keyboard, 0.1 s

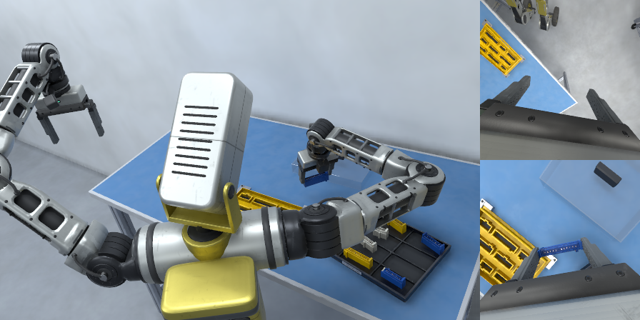R 96 824 1034, -8 94 32, 96 -1 27, 79. L -501 487 902, 0 100 0, -100 0 -3, 110. Base. Camera 927, -10 57 81, 99 17 0

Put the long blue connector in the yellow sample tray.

R> a27 w2 e9 x10
